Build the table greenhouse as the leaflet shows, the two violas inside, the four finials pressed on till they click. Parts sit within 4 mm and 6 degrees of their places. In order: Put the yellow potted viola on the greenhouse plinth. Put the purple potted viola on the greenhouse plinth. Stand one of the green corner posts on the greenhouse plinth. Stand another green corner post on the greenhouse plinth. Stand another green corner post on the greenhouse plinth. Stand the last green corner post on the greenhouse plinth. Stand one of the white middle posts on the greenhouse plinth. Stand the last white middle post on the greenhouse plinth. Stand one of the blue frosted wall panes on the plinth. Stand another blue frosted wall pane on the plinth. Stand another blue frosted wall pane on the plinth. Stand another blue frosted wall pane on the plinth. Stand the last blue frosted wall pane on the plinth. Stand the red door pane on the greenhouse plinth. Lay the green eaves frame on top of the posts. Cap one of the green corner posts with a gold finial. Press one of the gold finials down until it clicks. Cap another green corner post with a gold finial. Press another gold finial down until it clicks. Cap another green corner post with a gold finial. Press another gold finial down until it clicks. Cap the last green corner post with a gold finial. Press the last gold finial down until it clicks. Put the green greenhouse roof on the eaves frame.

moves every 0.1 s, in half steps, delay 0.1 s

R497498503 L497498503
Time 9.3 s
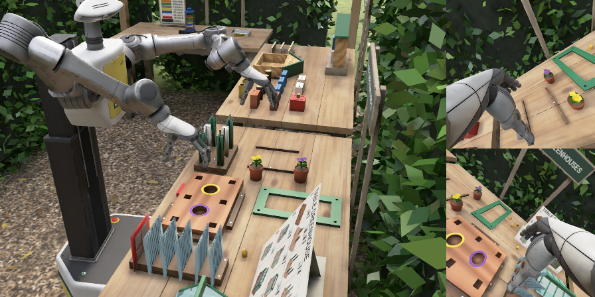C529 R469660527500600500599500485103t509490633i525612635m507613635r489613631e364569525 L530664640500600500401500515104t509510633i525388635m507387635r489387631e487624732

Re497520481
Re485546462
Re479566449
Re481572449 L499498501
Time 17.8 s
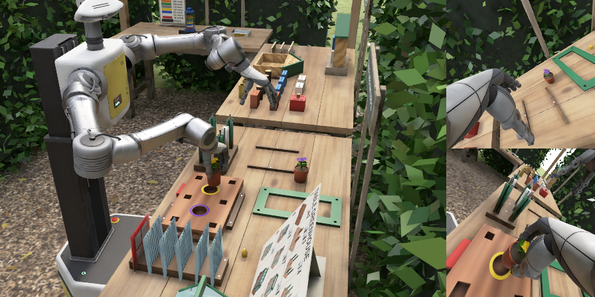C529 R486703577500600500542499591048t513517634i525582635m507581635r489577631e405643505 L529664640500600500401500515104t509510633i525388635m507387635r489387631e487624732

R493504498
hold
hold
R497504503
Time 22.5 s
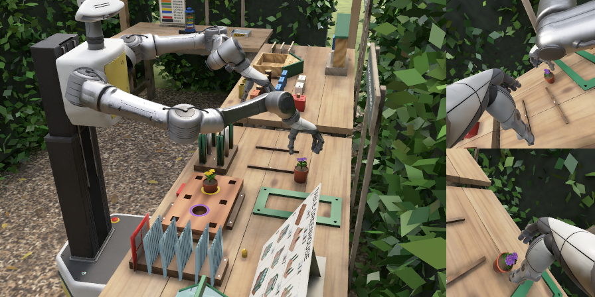C529 R570696602499600500598501521074t511506634i525596635m507596635r489597631e464648562 L530664640500600500401500515104t509510633i525388635m507387635r489387631e487624732

hold
hold
R497508500
R497522500
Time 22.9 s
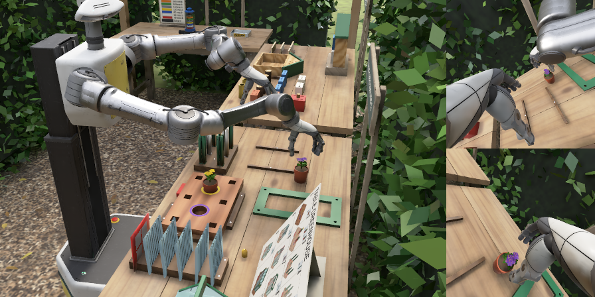C529 R571697602500600500598500520074t511506634i525596635m507596635r489597631e464649562 L530664640500600500401500515104t509510633i525388635m507387635r489387631e487624732

R496546498
R496564498500502500500
R496572501e500532521
R496564501t500501500i500498500m500498500r500499500
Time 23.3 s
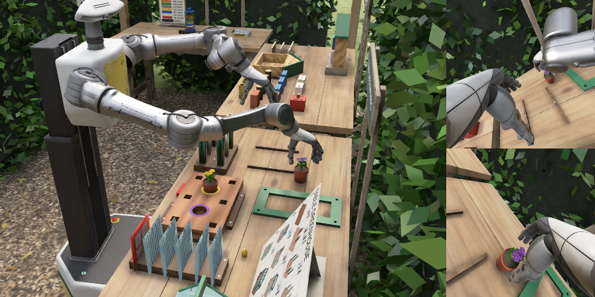C529 R571707602500600500598500520074t511506634i525596635m507596635r489597631e463654563 L530664640500600500401500515104t509510633i525388635m507387635r489387631e487624732

R497544500499500499500t501504500i500495500m500495500r500495500
R496528501
R496510501t501504500i500495500m500495500r500495500
Rt501504500i500495500m500495500r500495500
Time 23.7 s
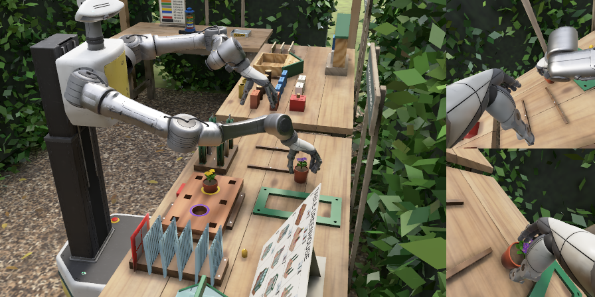C529 R571716602500600500598500520066t512509634i525592635m507592635r489593631e462658565 L530664640500600500401500515104t509510633i525388635m507387635r489387631e487624732

Rt501504500i500495500m500495500r500495500
R497498500t501504500i500495500m500495500r500495500
Rt501504500i500495500m500495500r500495500
Rt501504500i500495500m500495500r500495500
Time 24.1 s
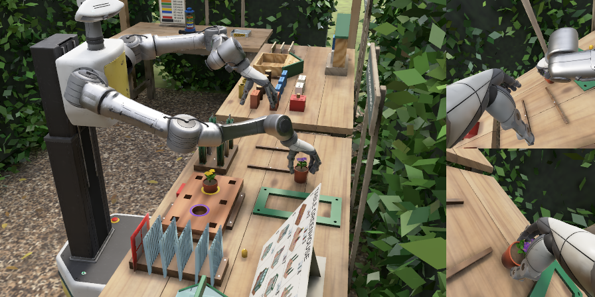C529 R571716602500600500598500520056t512513634i525585635m507586635r489587631e462658565 L530664640500600500401500515104t509510633i525388635m507387635r489387631e487624732

Rt501504500i500495500m500495500r500495500
Rt500499500i500499500m500495500r500495500
Rt500501500i500499500m499500500r500494500
Rt500507500i499497500m500500499
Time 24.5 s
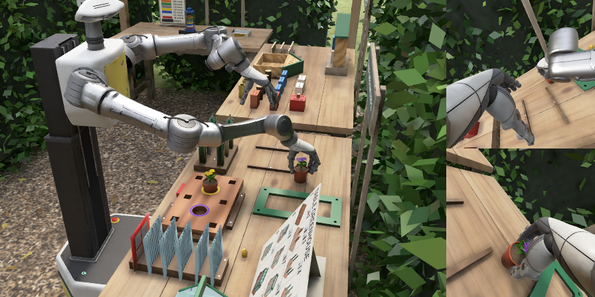C529 R571716602500600500598500520051t513514634i525582636m506581636r489580631e462658565 L530664640500600500401500515104t509510633i525388635m507387635r489387631e487624732

Rt501512499i499495499m500499499
Rt501513499i499493499
Rt500511499m500497500
Rt500512499i500491499m500495500r500498500
R496488501t500511498m500495499
R496476501t500512498
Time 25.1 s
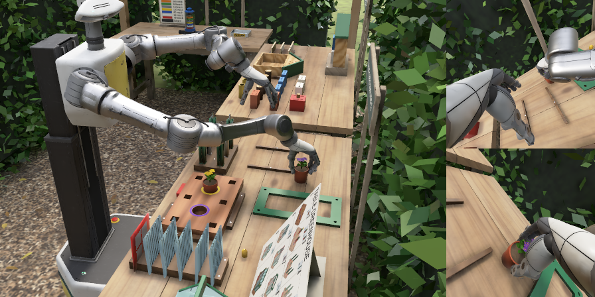C529 R571716602500600500598500520049t513517634i525582636m506582635r489577631e462658565 L530664640500600500401500515104t509510633i525388635m507387635r489387631e487624732

R488458505500498500500t500512498
R475446509t500512498
R452438519500494500500t500512499
R433440528500490500500t500512499
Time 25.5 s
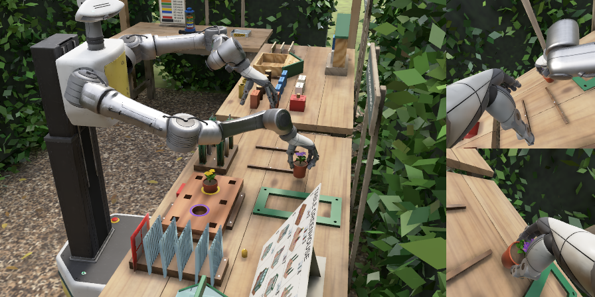C529 R568708603500600499598500521048t513516634i526581636m506581635r489575631e461655559 L530664640500600500401500515104t509510633i525388635m507387635r489387631e487624732

R426448532501488501500t500512499e480484451
R431462528500490503500t500513499
R448480520500492503500t500513498
R467496514t500513498
